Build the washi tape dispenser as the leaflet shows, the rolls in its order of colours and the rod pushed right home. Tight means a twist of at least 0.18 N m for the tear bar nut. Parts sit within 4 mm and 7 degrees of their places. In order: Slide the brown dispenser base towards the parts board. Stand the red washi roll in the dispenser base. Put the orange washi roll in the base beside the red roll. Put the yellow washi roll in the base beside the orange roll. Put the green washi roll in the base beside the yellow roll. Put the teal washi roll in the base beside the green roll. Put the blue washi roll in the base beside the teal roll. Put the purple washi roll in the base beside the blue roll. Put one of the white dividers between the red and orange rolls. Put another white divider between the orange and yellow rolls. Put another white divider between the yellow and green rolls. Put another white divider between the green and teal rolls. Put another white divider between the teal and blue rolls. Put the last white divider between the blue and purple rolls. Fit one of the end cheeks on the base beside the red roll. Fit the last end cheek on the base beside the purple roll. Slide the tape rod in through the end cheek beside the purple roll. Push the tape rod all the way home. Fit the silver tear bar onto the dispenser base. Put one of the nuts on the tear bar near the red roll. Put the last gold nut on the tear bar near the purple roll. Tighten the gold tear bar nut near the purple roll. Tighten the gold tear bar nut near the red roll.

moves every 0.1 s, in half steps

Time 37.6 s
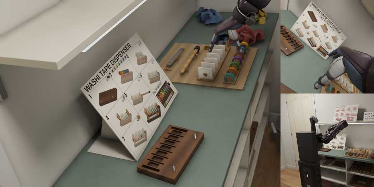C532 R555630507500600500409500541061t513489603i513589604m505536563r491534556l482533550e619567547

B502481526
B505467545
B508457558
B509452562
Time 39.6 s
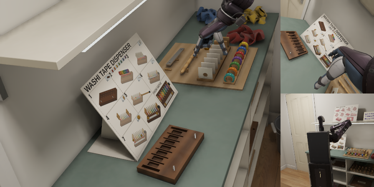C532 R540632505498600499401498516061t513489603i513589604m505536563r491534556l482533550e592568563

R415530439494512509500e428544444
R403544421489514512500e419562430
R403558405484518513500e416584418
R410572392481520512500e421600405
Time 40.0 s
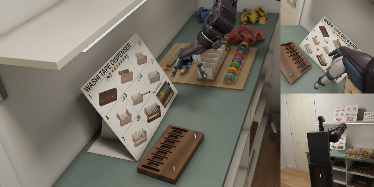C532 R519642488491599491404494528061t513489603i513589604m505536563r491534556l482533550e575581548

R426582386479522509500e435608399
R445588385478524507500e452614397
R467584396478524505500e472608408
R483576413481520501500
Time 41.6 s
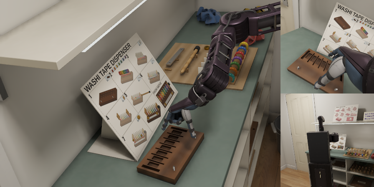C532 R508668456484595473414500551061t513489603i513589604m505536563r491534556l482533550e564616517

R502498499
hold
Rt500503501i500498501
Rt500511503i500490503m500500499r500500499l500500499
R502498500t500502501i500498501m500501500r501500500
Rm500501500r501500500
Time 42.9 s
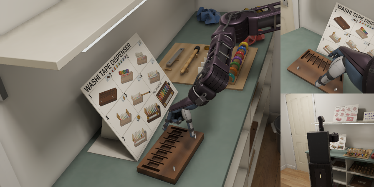C532 R508668456484595473414500551057t513492604i513585605m505537562r491534556l482533550e564616517

R502512499
R503528497
R503550497
R503566497e511558490
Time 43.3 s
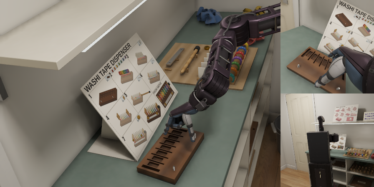C532 R508674456484595473414500551057t513492604i513585605m505537562r491534556l482533550e565620516

R503562497
R500550498e512546493
R500538498e514542495
R502530499e510530494
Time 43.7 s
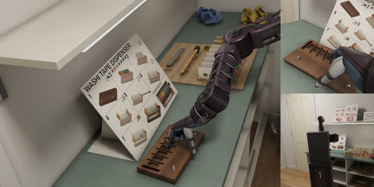C532 R508686456484595473414500551057t513492604i513585605m505537562r491534556l482533550e568631514

R502516500
hold
hold
Rt500507500i500495500
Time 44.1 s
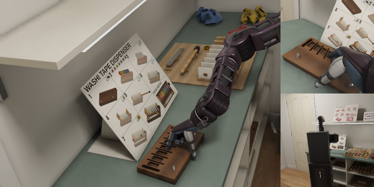C532 R508688456484595473414500551056t513492604i513585605m505537562r491534556l482533550e568632514

Ri500495500
Ri500496500
Rt500504500i500500499
Rt500507501i499500500l500500499
Rt500516501i500490501m500500498r500500498l500500498
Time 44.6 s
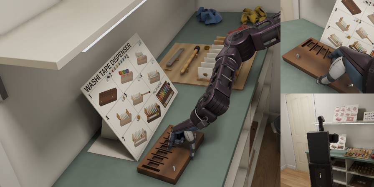C532 R508688456484595473414500551047t513499604i513580607m505537562r491534556l482533550e568632514

Rt501525500i501480501m500500497l501500498
Rt501525499i501478501r500500497l501500498
Rt501525498i501477500m500500497l501501498
R503500505r500500498
R509500515m500500497r500500498l500500498
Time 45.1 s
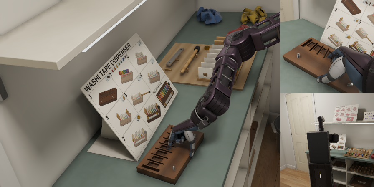C532 R508688456484595473414500551043t513502605i514578607m505537558r491534552l482533547e568632514

R515500529r500500498l500500498
R523500545500498500500
R530500559m500500498r500500498l500501498
R533500564500498498500
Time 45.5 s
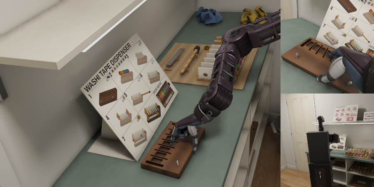C532 R512688463483595473413499550043t515502605i515579607m505537556r492534550l482534545e569633525

R533500566m500500498r500501498l500501498e508490572
R533500564500498500500e507480568
R533500564e506466566
R535500565500498498500m500501499r500501499e507458562
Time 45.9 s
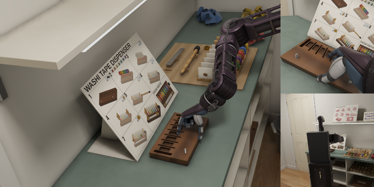C532 R519688476484595472412499548043t514502605i515579607m505537554r492535548l482535543e570629539

R534500567e513470561
R534500567500500498500e521484563
R535500565500498498500e525490562
R535500565e530492561
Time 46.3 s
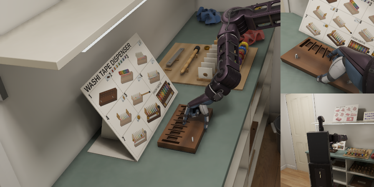C532 R525688489485595471411500546043t514503605i516579607m505538553r492535548l482535543e574624552

R533500564502498499500e532490560
R533500564t502523499r500501499l500501500e535490558
R535500565500500500500e539492557
R535500565500500500500e543494557
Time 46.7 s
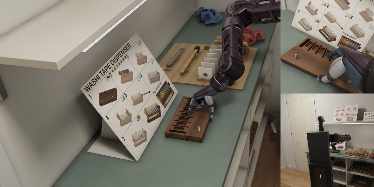C532 R532688502486595471410500544044t514502605i516579607m505538553r492536547l482535543e581623564

R535502565500498498500e546490555
R534500562500498498500e552496555
R533500558
R528500553500500500500
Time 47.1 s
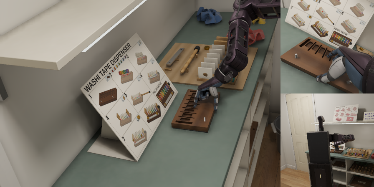C532 R538688514486595471409500542044t515502605i516579607m505538553r492536547l481535543e592622575

R521502538
R514500524
hold
R504500507502502499500
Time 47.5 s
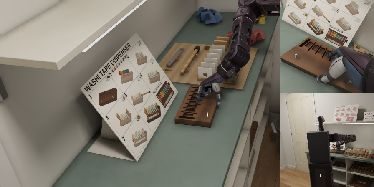C532 R541688519486595470409500542044t514502605i516579607m505538553r492536547l481535543e596621579

hold
hold
hold
hold
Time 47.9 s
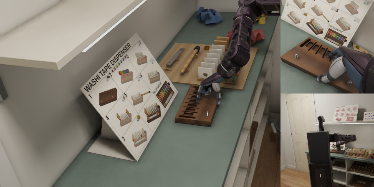C532 R541688520487595471409500542044t514502605i515579607m505538553r492536547l481535543e597621579

Rt503524498i499477500
hold
hold
Rt501512500i499489501
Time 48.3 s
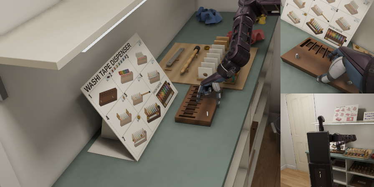C532 R541688520487595471409500542044t514502605i514579607m505538553r492536547l481535543e597621579

Rt499500500i501500500
R500498498t500498500i501502500
Rt500496500i500503499
R501490496
R501482496
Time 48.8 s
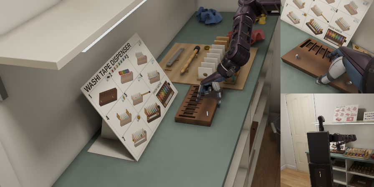C532 R541687520487595471409500542049t514498605i514580607m505538553r492536547l481535543e596621579

R502472499i500502499
R503462503t500499500
R512446518t499496500i499504499m500499504r500500501l500500502e523462522
R522432535i499505499m500498506r500498505l501498504
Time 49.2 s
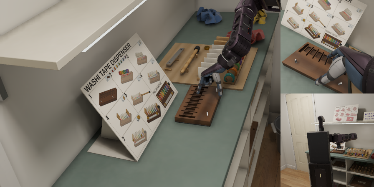C532 R543677523487595471409500542052t513495605i514581606m505537555r492536548l481535544e599616582

R535444556i499505499m500499506r500499504l501498505
R547468574t500499500i499503499m500500505r500498506l500499503
R553488584r500499504l500500502
R552496586m500500503
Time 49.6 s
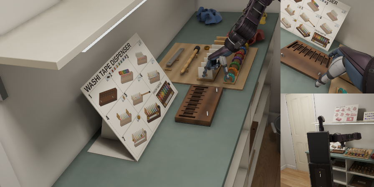C532 R553671539487595471409500542055t513493604i513585605m505536561r492534554l482534548e619611591

R552500586i500501500r500500502l500500501
R552502586m500500501l500500501
R554502586
R554502586l501499501
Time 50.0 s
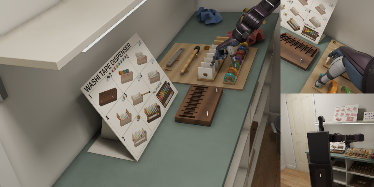C532 R564671559487595471409500542055t513493604i513585605m505536562r492534556l482534549e644610595

R552500588e605502486
R550500587
R550502585
R552502586
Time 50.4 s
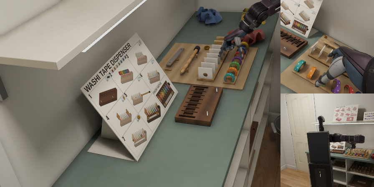C532 R576672578487595471409500542055t513493604i513585605m505536562r492534556l482533550e664609591

R552500588
R550500585e546486481
R549502583e537496485
R545506574
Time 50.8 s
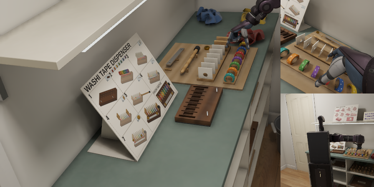C532 R587672597486595471409500543055t513493604i513585605m505536562r492534556l482533550e675607587

R529516547
R513524522
R503518505
hold
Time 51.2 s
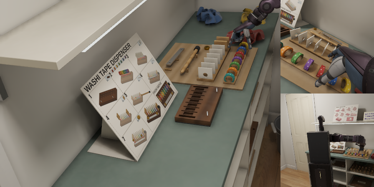C532 R590676602487595471409500542055t513493604i513585605m505536562r492534556l482533550e676607587

hold
R497498497
hold
hold
hold
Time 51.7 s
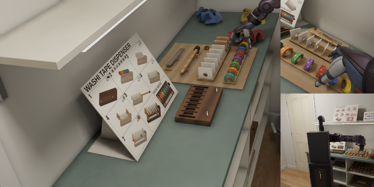C532 R590676602487595471409500542055t513493604i513585605m505536562r492534556l482533550e676607587

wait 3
R497500495
R495500495
hold
hold
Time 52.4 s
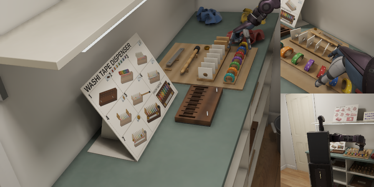C532 R590676601487595471409500542055t513493604i513585605m505536562r492534556l482533550e675607587

hold
R500510498t500512500i500488500
R500520498
R498534500t500510500i500490500
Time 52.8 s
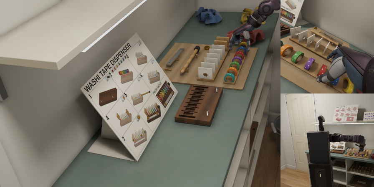C532 R590679601487595471409500542039t513504605i513574606m505536562r492534556l482533550e675607588

R498544500500502500500t500509499i500490499
R499538498t500511500i500489500
R500526498t500507500i500494500
R499512498t500505500i500496500m500500499r500500499
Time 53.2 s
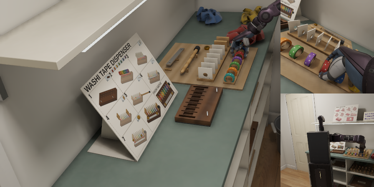C532 R590686602486595471410500543026t513512605i513565605m505536562r492534556l482533550e671609589

Rt500509499i500492499m500500498r500500498l500500498
R499500498t501515497i501487497m500500497r500500497
Rm500500497
Rt501517497i502485497m500500497r500500498l501500498
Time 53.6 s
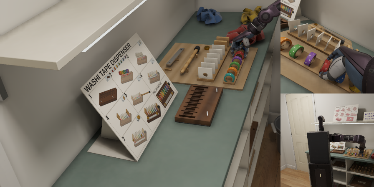C532 R590686602486595471410500543024t513514604i513563605m505536559r492534553l482533548e671609589

Rm500500497r500500498
Rr500500498l501500498
Rm500500497r500500498l500500498
hold
Rm500500498r500500498l500500498
hold
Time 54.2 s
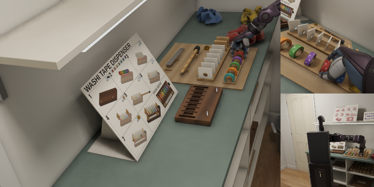C532 R590686602486595471410500543023t513514604i513563605m505536555r492533550l483533544e671609589

Rm500501498r500501498l500501499
R497496497
R497490497
R499482498
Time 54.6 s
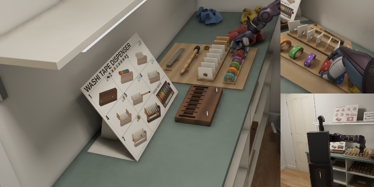C532 R590685602486595471410500543024t513514604i513563605m505537553r492534548l482534544e671608589

R501476496r499501499l500501499
R499468496
R496460493
R483444477e516496496
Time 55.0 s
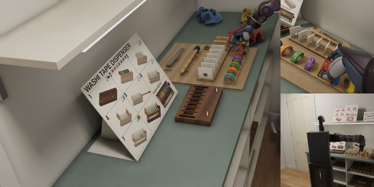C532 R589677601486595471410500543024t513514604i513563605m505537553r491535547l482535543e674607588

R469434459
R454452437504498499500
R442480419507498498500
R436498411507498496500
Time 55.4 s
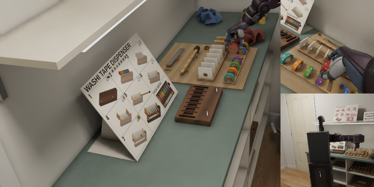C532 R579669587488596475409500542024t513514604i513563605m505537553r491535547l482535543e671606589

R436506411505498497500
R436510411504498499500
R436510411504500499500
R438508412505500497500
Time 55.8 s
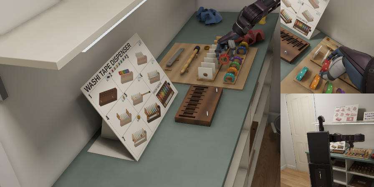C532 R567671570490597478409500541024t513514604i513563605m505537553r491535547l482535543e653609594

R439508410505498497500
R438510412507498498500
R438510412
R438508412505500497500e376510474
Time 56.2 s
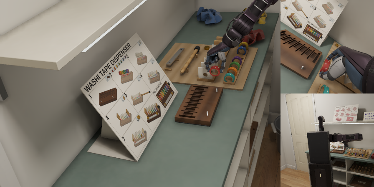C532 R552673549492598482408500540024t513514604i513563605m505537553r491535547l482535543e628612594

R438508412507498498500e377504464
R438508412507498498500e382506453
R440510410505498497500e392510445
R440508410504498499500e397510434
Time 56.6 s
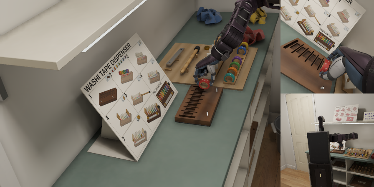C532 R540675533494599486408500539024t513514604i513563605m505537553r491535547l482535543e602613584

R440508412506498500500
R439508410507498498500
R440508410505498497500e415490412
R447508418504498499500e427480413
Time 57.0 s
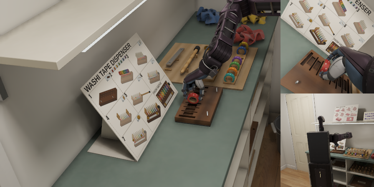C532 R525678512497599490407500538024t513514604i513563605m505537553r491535547l482535543e582614567

R453506432504500501500e444480422
R472512458504500501500e466494446
R488516481e486502476
R499512496e496504493
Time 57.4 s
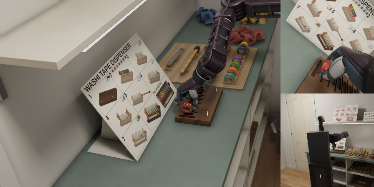C532 R519681504497600493407500537024t513514604i513563605m505537553r491535547l482535543e574612555

Re500504500
R502498499
hold
hold
hold
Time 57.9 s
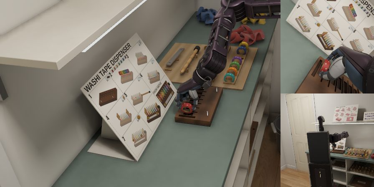C532 R520681504496600493407499537024t513514604i513563605m505537553r491535547l482535543e574612555

hold
R504498499
hold
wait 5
R500504500
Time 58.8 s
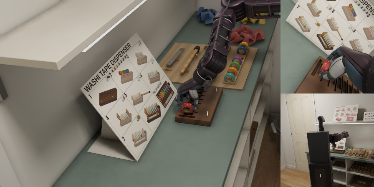C532 R520681504496600493407499538024t513514604i513563605m505537553r491535547l482535543e574612555

R500508502500502500500
R500508500
R499506496
R500506494
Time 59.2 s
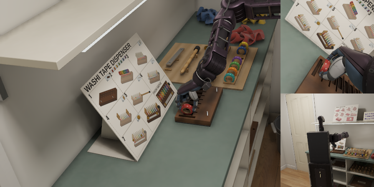C532 R519682505496600492408500538024t513514604i513563605m505537553r491535547l482535543e574614555

R501506494495500503500
R504506499484500506500
R504508507475500510500
R506508510475500510500
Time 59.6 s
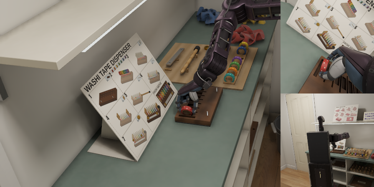C532 R519684504492598482408500538024t513514604i513563605m505537553r491535547l482535543e576616559

R506510508477500511500
R505504503484500506500
Rt502515497i501484496r500501499
Rt501510498i500490498
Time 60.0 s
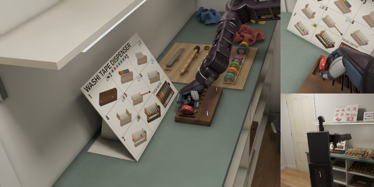C532 R520685505488595471408500538021t513516604i513562605m505537553r491535547l482535543e580620564

R500500498t501506499i500494499r500501500
Rm500500501r500500501l500500501
R500494498
R500486498r500500501
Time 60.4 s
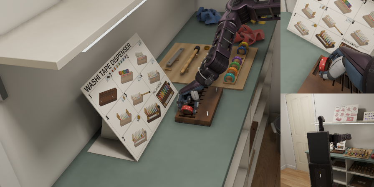C532 R520685505488595471408500538022t513515604i512562605m505537554r492536548l482535543e580619564

R500482498
R500484498
R502490499e498488500
hold
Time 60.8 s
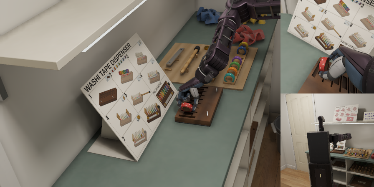C532 R520682506488595471408500539022t513515604i512562605m505537554r492536548l482535544e580617564

hold
hold
R501498496502500500500
R501498496504500499500
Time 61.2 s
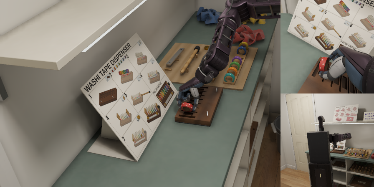C532 R520682505488595472408500538022t513515604i512562605m505537554r492536548l482535544e580617564

R501498496507500498500t499507499m500500501
R500498494509500496500
R500500494512500495500
R500500494512500495500
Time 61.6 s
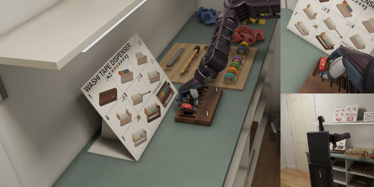C532 R520682505491597477408500538022t512515604i512562605m505537555r492536548l482535544e578616561

R501498494511500497500
R501498494511500497500
R501500494509500496500
R501500496507500498500
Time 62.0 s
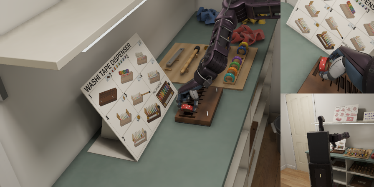C532 R520682504494599485408500538022t512515604i512562605m505538555r492536548l482535544e576615558

hold
hold
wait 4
R500500498498500501500
R499502496495500503500
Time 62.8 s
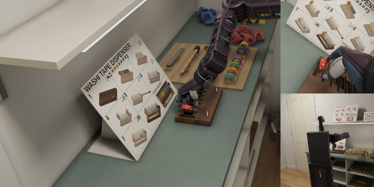C532 R520682504494599486408500538022t512515604i512562605m505538555r492536548l482535544e575615557

R500502494493500502500
R501502496495502503500
R500502498497502503500
hold
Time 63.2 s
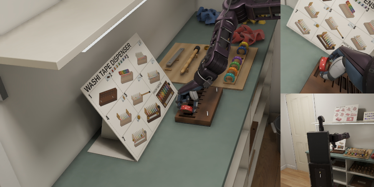C532 R519683504492598482408499539022t512515604i512562605m505538555r492536548l482535544e576616558

R501502496
R500504494
R500506492498500500500
R500506492493498502500
